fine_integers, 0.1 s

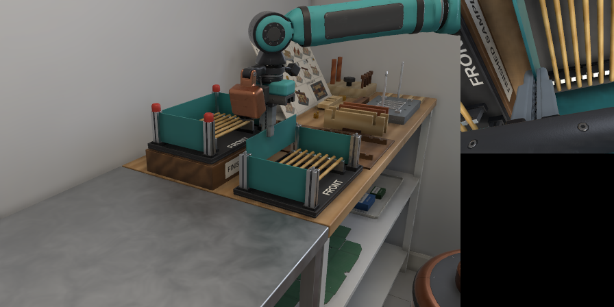R 506 563 124, 0 0 -100, -98 -19 0, 2. Base. Camera -117 1295 439, 67 -65 -36, -70 -71 -1
50611,56318,12381,24238,-19965,7,205,0,0,0

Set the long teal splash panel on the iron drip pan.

50629,56299,9321,24242,-19966,15,0,1,-2,0
